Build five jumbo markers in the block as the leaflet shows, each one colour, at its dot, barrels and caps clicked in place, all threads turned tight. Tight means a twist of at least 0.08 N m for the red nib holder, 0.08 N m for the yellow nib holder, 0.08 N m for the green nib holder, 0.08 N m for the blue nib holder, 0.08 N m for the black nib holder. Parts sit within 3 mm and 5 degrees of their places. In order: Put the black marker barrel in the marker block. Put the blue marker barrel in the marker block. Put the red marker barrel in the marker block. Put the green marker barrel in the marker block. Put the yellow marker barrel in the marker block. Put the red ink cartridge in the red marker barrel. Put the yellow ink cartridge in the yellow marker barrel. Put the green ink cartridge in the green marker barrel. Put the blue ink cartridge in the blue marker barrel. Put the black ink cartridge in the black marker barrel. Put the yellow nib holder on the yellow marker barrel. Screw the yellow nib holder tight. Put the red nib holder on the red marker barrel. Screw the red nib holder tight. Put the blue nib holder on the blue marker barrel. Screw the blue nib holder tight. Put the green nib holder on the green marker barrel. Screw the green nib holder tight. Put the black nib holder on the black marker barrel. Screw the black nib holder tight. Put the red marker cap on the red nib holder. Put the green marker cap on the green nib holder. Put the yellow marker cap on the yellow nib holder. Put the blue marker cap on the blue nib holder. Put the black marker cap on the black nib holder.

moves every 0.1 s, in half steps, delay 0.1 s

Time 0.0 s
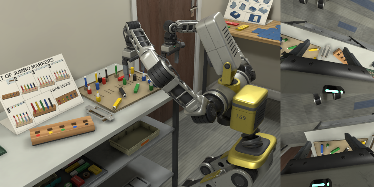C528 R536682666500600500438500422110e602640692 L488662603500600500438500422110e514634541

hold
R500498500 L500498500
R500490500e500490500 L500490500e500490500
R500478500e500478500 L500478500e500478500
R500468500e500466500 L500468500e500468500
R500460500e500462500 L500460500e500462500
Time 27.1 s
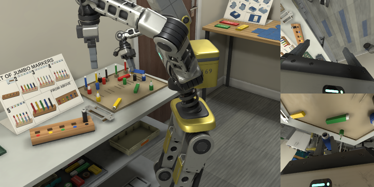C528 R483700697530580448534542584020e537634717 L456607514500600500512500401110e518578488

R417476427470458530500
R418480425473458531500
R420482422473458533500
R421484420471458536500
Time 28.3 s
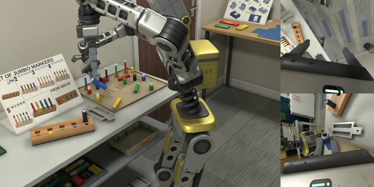C528 R434691644531563429426563524020e486637706 L456607514500600500512500401110e518578488

R440502405471468542500
R444504404471468542500
R446506404471468544500
R450508401471470544500
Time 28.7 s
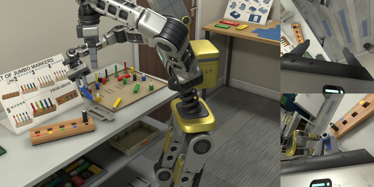C528 R422692624531557423408538492020e471642694 L456607514500600500512500401110e518579488

R455512400473472543500e453528425
R462522402478478536500e459528421
R468530411482484529500e467528423
R479536437488490519500
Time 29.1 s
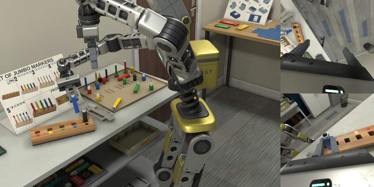C528 R413696603531551419405508469020e461649677 L456607514500600500512500401110e518579488

R490536465494496510500
R497524488
hold
hold
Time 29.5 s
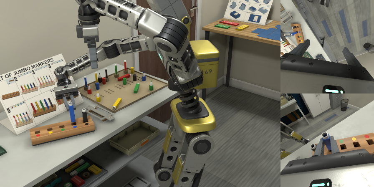C528 R411701596530549418406500466020e458654667 L456607514500600500512500401110e518579488

hold
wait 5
R500510500
R500520500500498502500
R501524498
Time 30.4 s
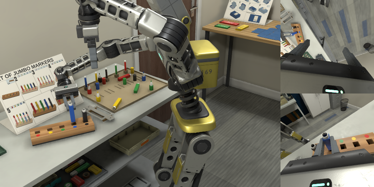C528 R411702596530550418406500466020e458654667 L456607514500600500512500401110e518579488

R501522498500500500500
R500526500
R500530502
R500532500
